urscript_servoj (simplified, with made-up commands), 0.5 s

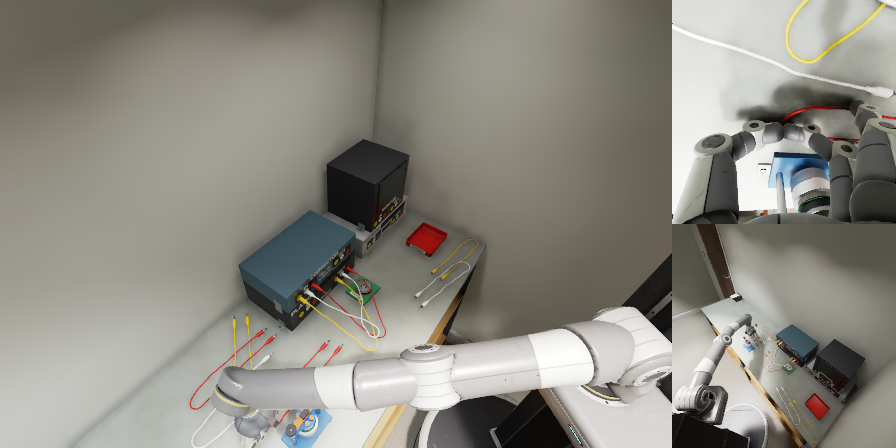R joints 1 89 -40 25 9 91 89, 791 -140 11, -11 -7 -99, -66 -74 12, 0, tips 0 -11 158, 30 95 176, 0 7 161, -30 103 173. Torso joints 819. Base. Camera 671 211 1017, -15 -73 -67, -98 20 -1
servoj([0.0168, 1.5551, -0.6917, 0.4374, 0.1628, 1.5927, 1.5523])
rq_move(255)
set_thumb([0.000, -0.011, 0.158])
set_index([0.030, 0.095, 0.176])
set_middle([0.000, 0.007, 0.161])
set_ring([-0.030, 0.103, 0.173])
set_torso([0.819])
set_base([0.000, 0.000, 0.0000])

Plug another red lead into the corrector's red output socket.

servoj([0.0214, 1.6517, -1.0257, 0.2949, 0.4516, 1.7074, 1.5191])
rq_move(254)
set_thumb([0.000, 0.010, 0.141])
set_index([0.030, 0.094, 0.176])
set_middle([0.000, -0.028, 0.130])
set_ring([-0.030, 0.108, 0.170])
set_torso([0.822])
set_base([0.000, 0.000, -0.0002])
